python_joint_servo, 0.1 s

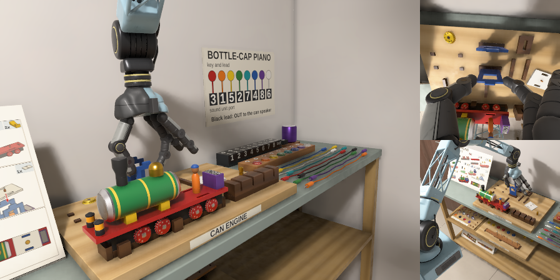R joints -26 58 -26 77 29 51 75, 850 149 111, 0 0 -100, 12 -99 0, 55, tips 0 -40 176, 30 125 157, 0 38 179, -30 124 157. Torso joints 595. Camera 229 402 280, 80 -57 -19, -59 -81 -6
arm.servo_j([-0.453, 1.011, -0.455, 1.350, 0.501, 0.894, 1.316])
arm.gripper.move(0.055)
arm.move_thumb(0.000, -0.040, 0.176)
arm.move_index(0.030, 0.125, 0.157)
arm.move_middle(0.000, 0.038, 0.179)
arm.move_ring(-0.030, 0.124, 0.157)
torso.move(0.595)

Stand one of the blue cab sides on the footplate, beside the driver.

arm.servo_j([-0.453, 1.009, -0.455, 1.351, 0.500, 0.894, 1.316])
arm.gripper.move(0.037)
arm.move_thumb(0.000, -0.020, 0.170)
arm.move_index(0.030, 0.120, 0.162)
arm.move_middle(0.000, 0.006, 0.168)
arm.move_ring(-0.030, 0.118, 0.163)
